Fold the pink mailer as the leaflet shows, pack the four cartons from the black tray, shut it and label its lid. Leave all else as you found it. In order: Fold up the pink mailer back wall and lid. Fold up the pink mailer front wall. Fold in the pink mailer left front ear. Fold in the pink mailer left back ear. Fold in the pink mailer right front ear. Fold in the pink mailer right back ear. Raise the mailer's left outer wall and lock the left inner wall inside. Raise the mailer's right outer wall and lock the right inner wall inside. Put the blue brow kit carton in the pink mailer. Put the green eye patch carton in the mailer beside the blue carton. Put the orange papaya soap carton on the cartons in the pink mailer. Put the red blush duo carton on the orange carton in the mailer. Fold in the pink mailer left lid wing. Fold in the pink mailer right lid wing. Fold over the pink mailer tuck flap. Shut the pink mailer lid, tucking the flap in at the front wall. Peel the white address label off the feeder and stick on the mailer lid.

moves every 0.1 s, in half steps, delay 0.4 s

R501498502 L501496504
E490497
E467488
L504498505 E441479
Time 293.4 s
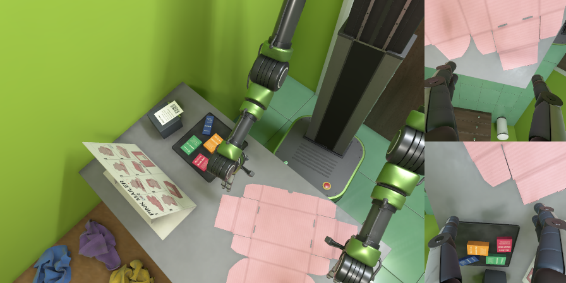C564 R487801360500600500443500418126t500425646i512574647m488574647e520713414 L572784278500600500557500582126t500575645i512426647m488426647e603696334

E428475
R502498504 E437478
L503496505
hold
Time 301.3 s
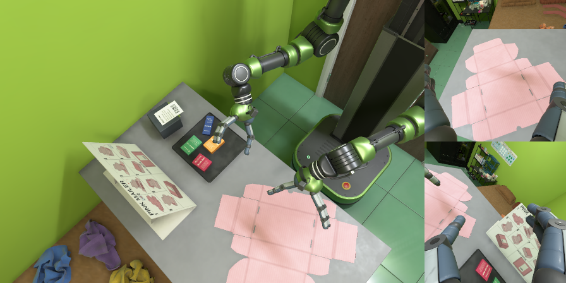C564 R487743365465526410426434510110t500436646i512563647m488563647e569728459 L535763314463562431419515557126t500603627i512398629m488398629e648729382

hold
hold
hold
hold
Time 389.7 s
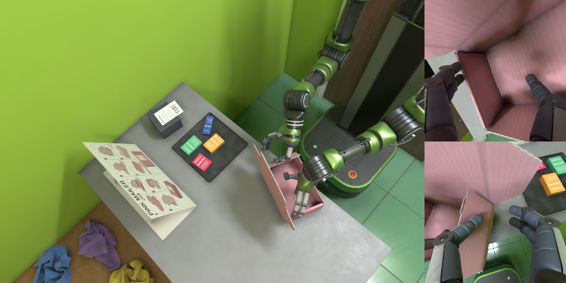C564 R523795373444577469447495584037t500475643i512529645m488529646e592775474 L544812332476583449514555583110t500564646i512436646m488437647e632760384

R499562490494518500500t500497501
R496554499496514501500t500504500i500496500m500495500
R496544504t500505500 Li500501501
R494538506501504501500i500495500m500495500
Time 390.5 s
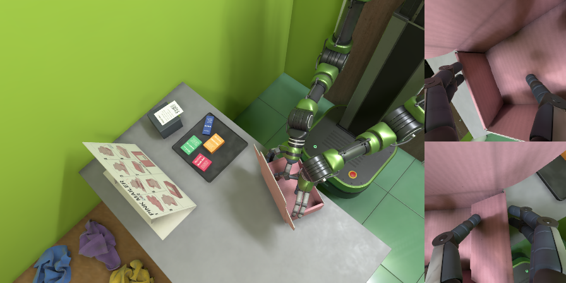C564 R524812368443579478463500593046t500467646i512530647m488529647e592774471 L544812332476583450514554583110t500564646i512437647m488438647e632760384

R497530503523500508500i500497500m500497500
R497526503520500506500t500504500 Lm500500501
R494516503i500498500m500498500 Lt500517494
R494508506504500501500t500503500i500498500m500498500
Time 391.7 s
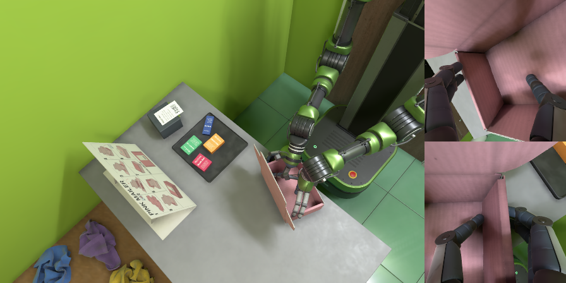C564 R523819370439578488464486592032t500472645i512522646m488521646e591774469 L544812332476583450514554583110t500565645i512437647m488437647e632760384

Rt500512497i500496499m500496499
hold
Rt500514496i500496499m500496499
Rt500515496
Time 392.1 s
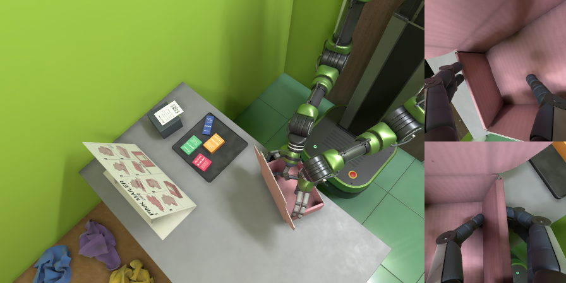C564 R523819371440579487463488592028t500473645i512518645m488518645e591774470 L544812332476583450514554583111t500565645i512437647m488437647e632760384

Rt500515496i500495499m500496499 Lm500500499
R497500503t500515496i500493498m500495499 Lm500499500
Rt500515495i500491497m500493498 L506532500492500500500m500499500
Rt500516495i500490497m500492498 Lt500513496
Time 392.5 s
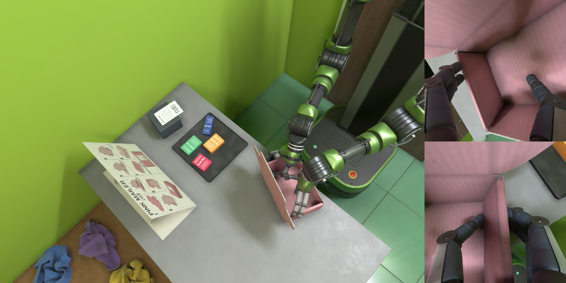C564 R523819371440579487464488592023t500476645i512517645m488515644e591774470 L544812332476583450514554583112t500566645i512437646m488437647e632760384

Ri500489496m500491497
Rt500517494i500488496m500490497 Lt500512496
Rt500517494i500487496m500489496
Rt500517494i500486496m500489496 Lt500511497
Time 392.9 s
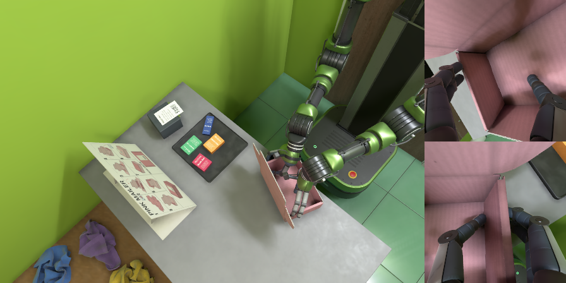C564 R522819371440579487464488592022t500477645i512517645m488515645e591774470 L544812332475583450514554583113t500567645i512437646m488436647e632760384

Rt500516494i500486495m500488495
Rt500516494i500485494m500487495
Rt500515494i500484494m500486495 Lt500510497
Rt500514494i500483493m500485494 Li500502501
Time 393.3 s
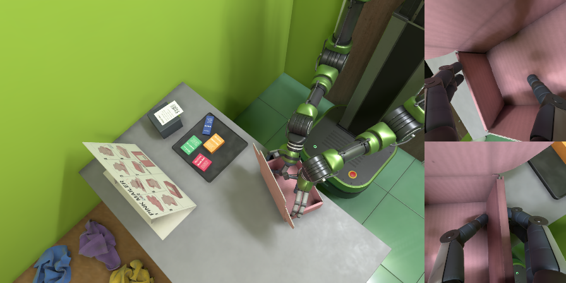C564 R522819372439578487464487592014t500482644i512515645m488513644e591774470 L544812332475583450514554583113t500566645i512437646m488436647e632760384

Rt500513495i500482493m500484494
Rt500512495i500482492m500484493 L507530499t500510498
R503500494496500499500t500513495i500481492m500483493
R503500494492500497500t500514494i500481491m500483492 Lt500510498
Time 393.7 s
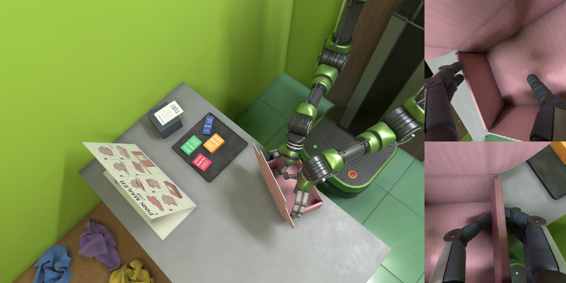C564 R522819372439578487464487592004t500489642i512512644m488510644e592774470 L544812332475583450514554583112t500566645i512436646m488436647e632760384

R503498494486500494500t500514493m500482491 Li500503501
R501498496484500493500t500515492i500480490 Lt500509497
R501498496482500493500t500516492i500479490m500481490 Lt500501500m500502501
R501498496482498493500 Lt500495501i500505501m500505501
R503498494482498493500t500517491i500479489m500479489 Lt500494502
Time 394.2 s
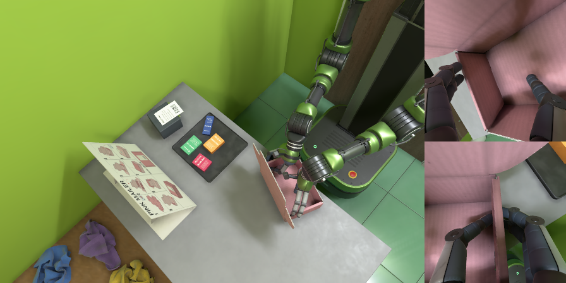C564 R522819372440579485464490593004t500489642i512511644m488509644e592774472 L544812333475583450514554583112t500565646i512436647m488436647e632760384

R503498494482500493500 Lt500495501
R503496494482500493500
R501496496482500493500 Lt500497501i500506501
R501496496483500494500 Lt500499501i500505501m500504501
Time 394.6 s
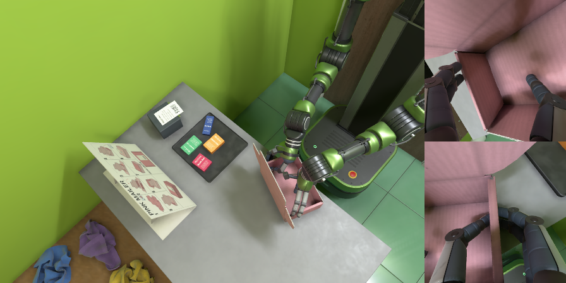C564 R522819372443579478464500593003t500489643i512510644m488509644e593775474 L544812333476583451514554583110t500563646i512435647m488437647e632760384

R501496496487500496500 Lt500501501i500504501m500504501
Ri500482491 Lm500503501
hold
Lt500502500i500503501
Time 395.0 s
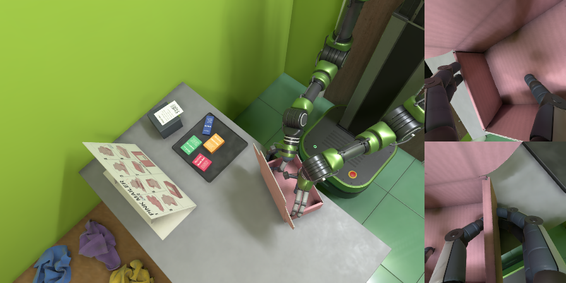C564 R522819372446579471464510593003t500488643i512508644m488509644e594775477 L544813333476583450514554583109t500562645i512434646m488436646e632760384

Lm500503500
R503496494499500501500t500517492i500485493m500483492 Lt500503500
R504498493506500511500t500512495i500489495m500487494
R504502493513500524500t500508497i500492497m500490496
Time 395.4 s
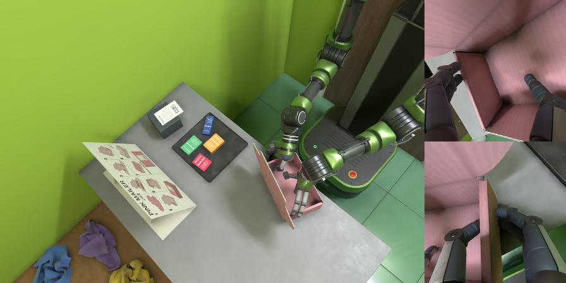C564 R522819372447578468464513592003t500488643i512508644m488509644e594775477 L544813333476583450515554583110t500562646i512434646m488435647e632760384

R506506492520500534500t500506498i500493497m500491497 Lm500502501
R507508493523500540500t500504499m500493497
R507512493525498542500t500503499i500493496m500491496
R506512494525498540500t500502500i500493497m500492497
R504512493520498531500m500494498
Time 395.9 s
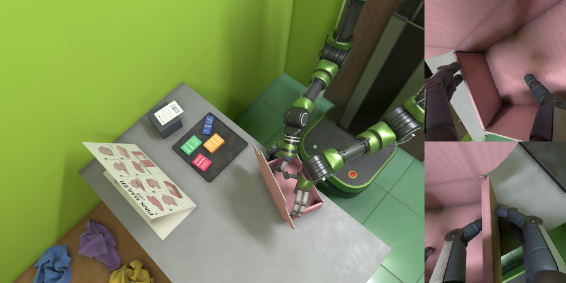C564 R522819372439574472463504593005t500487644i512509645m488509644e595775477 L544813333476583450514554583110t500562646i512434646m488435646e632760384

Rt500506497i500497499m500499500
hold
Ri500497498m500499500
Rt500503498
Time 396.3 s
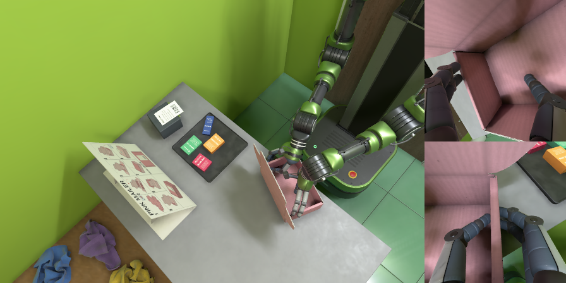C564 R522819372427566480462486591006t500485645i512510645m488507643e595775476 L544813333476583450514554583109t500561646i512434646m488435646e632760384

Rt500502499i500493497
R500514500t500501500m500495498
R500512500496500504500t500506498i500488495m500491496 L506518492
R499510501492500494500t500513494i500483492m500486493 L508498492
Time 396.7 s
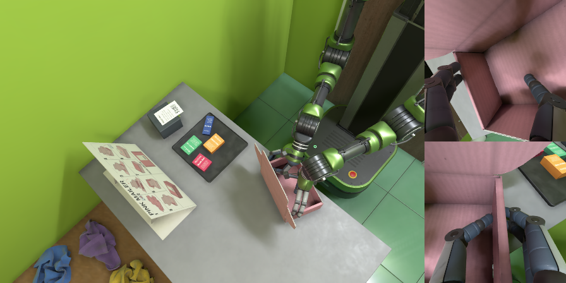C564 R523819372425564482463482591006t500489642i512514646m488511645e595775475 L544812333475583450514554583110t500561646i512434646m488435646e632760384

R499508501487500484500i500482492m500485493 L513470490
R497506503486500477500t500513494i500482493m500484494 L517432492t500501500m500503500
R499504504486500475500m500484493 L518394496t500501500i500501500m500501500
R499502507484502473500i500484494 L523374500
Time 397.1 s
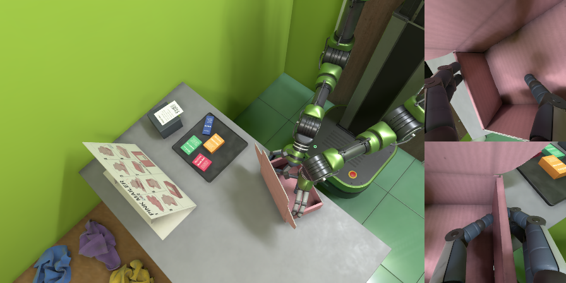C564 R522819372425564483464483592005t500490642i512513645m488510645e595775475 L544812333475583450514554583110t500563646i512435646m488435647e632760385

R497504506487502476500 L524386504501496504500t500493500i500506500m500506500
R499504504 L524422507511490511500t500489500i500511500m500511500
R494504500496498490500t500515493i500488495 L527460513518482518500t500489500i500511500m500511500
R482504496499490496500 L528484514524478524500t500489500i500511500m500511500
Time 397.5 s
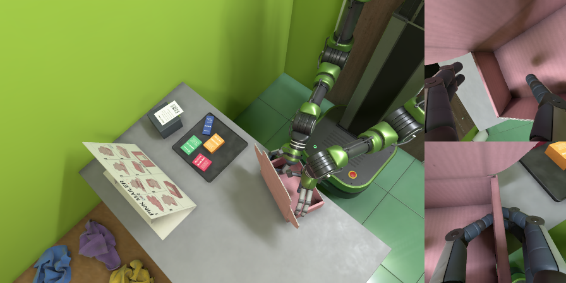C564 R522819372433571478464494593004t500489643i512510645m488510645e595775476 L547799331475581447514557581110t500565646i512437647m488438647e634761385

R470504493500482497500 L530494516525476525500t500489500i500511500m500511500
R463504489501478499500 L528496517527476527500t500496500i500503500m500504500
R459504487500476500500 L527496516527476527500i500501500m500501500
R459504484500474500500 L527496516527476527500t500498500i500502500m500502500
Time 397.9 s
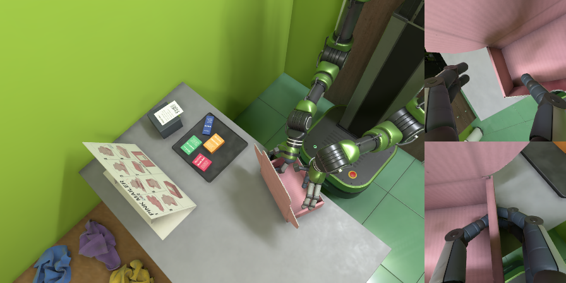C564 R521819372439575475462500593004t500489643i512509644m488510645e594775476 L551789333472583452503551586087t500553646i512448647m488449647e637763384

R459504484499474499500 L527496516527476527500t500487499i500510500m500510500
R459504484500474497500 L528496517525476528500t500500499i500500499m500501500
R459504484500474497500 L528496517525476528500t500490499i500508499m500509499
R460504483501474499500 L528498517527476530500t500503500i500499500m500498500
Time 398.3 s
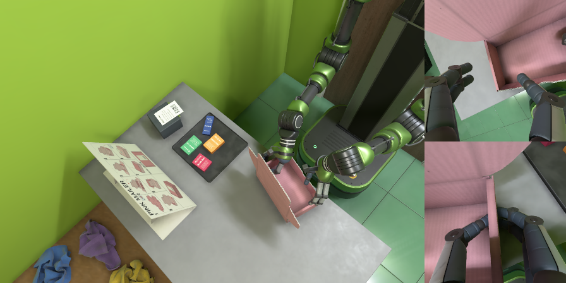C564 R515819369442575468451500587004t500489643i512510644m488510645e590774472 L555789336466585460484536592077t500548646i512453647m488454647e644766386

R462504482500474500500 L528498517528476528500m500498500
R460504480500474500500 L528498517527476527500
R466504483500476500500i500489496m500483492 L524496516523480523500
L516496510516486516500
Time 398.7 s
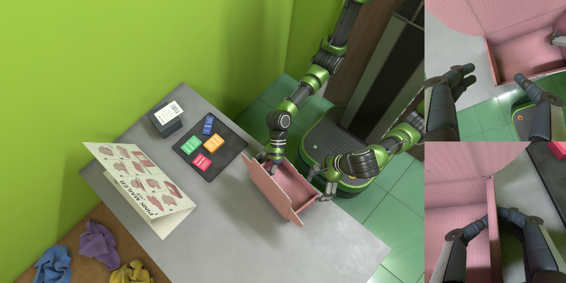C564 R509819366448575460439500579004t500489643i512510644m488510645e584773468 L559788338457584468468519593062t500540645i512459646m488461646e653770388

R490504496500492497500 L508498506
hold
hold
hold
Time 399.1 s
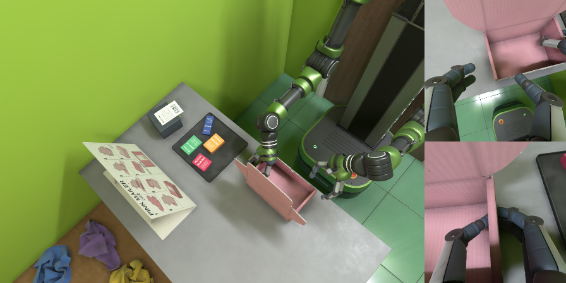C564 R504819363453575453429499571004t500489643i512510645m488509645e578770463 L563788341450582474455501590069t500543645i512458647m488457647e660773392

R501498501500500500500
hold
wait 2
R501500501t500513494i500490496m500484492
Rt500506498i500495499m500493497
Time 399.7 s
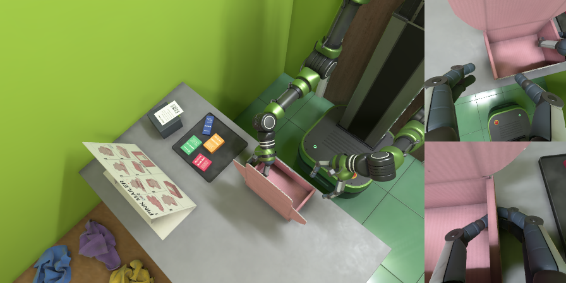C564 R503819363454575453428500570004t500489643i512510645m488510645e577770463 L563788341449582474454500589069t500544645i512457647m488457647e661773393

Rt500499500i500501500m500501500
Rt500498500i500502500m500502500
Rt500498500i500503500m500502500
hold
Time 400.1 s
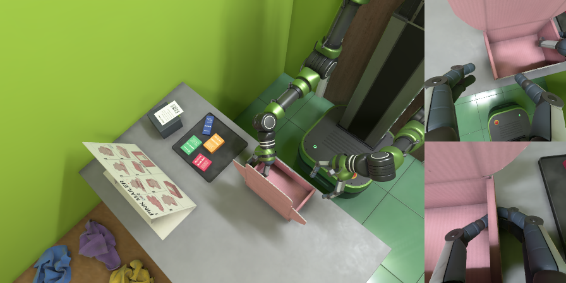C564 R503819363454575452428500570004t500488643i512510645m488510645e578770463 L563788341449582474454500589069t500544645i512457647m488457647e661773393

Rm500501500 Li500501500m500501500
R503476503t500497500i500502500m500503500 L506500497499502504500
R506446508501500499500t500499500i500501500m500501500 L513500490496506510500
R508418514t500494501i500506501m500507501 L518502484494510514500
R511404520501502499500t500497501i500505501m500505501 L521502482494510517500
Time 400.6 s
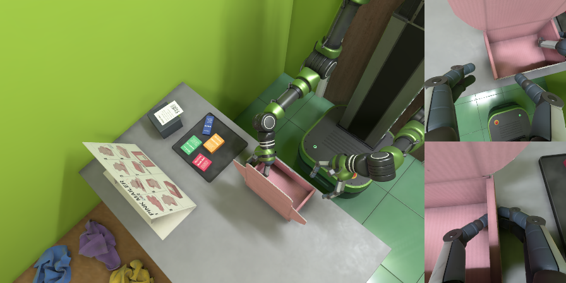C564 R503819363454575453428500570010t500486643i512513645m488512645e577770463 L563788341449582474454500589069t500544645i512458647m488457647e661773393

R503412542503512497500t500488502i500513501m500513501 L523502480494512517500
R490428572503524494500t500481502i500520501m500519501 L521502479493512518500
R476456600506536492500t500474501i500526501m500526501 L521500479493512518500
R466478616506542489500t500472500i500528500m500529500 L521500479493510518500
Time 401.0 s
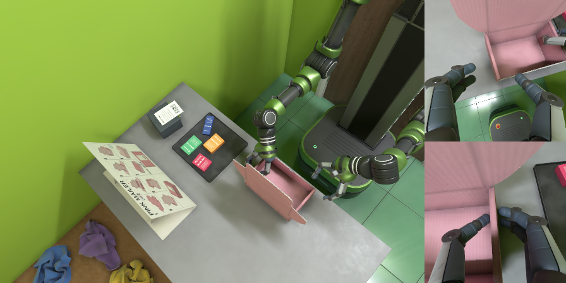C564 R504809365454576453429500570018t500481644i512517646m488517646e579771464 L565788339443578475458499591068t500544645i512458647m488458647e663773393

R462492623507546487500t500471500i500529500m500529500 L523500480494510517500
R459498626507548487500m500521499 L523502480494510517500
R460502627508550489500 L521502479494512517500
R460502627508550489500 L521502479493512518500
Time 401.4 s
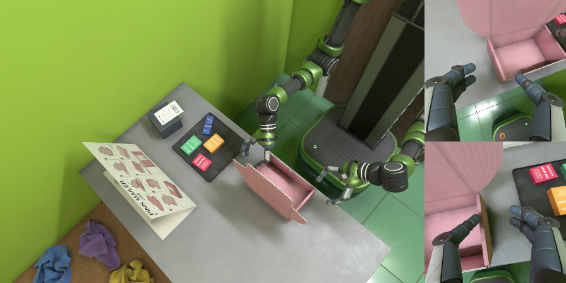C564 R501800378451579463441501581067t500457646i512542647m488541647e582773470 L568788335434571476465498593068t500544645i512458647m488458647e666774394

R460502627508548489500 L521500479493512518500
R459502626508548489500 L521502479493510518500
R459502626508548489500 L521502479493510518500
R459502626508548489500 L521502479494510517500
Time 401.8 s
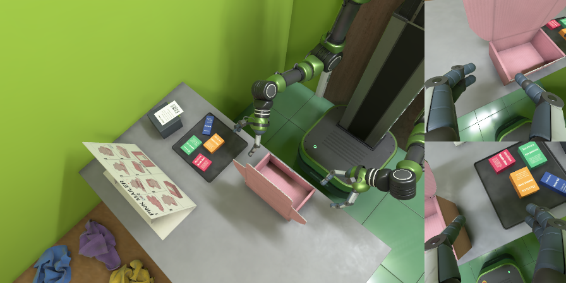C564 R494800399449583479464501593107t500437646i512561647m488562647e585774476 L571788332426563478471498596068t500544645i512458647m488458647e668774394

R459502626508548489500 L521502479494512517500
R459502626508548489500 L521500479494512517500
R469500599506538492500 L517500483494508514500
R482500561
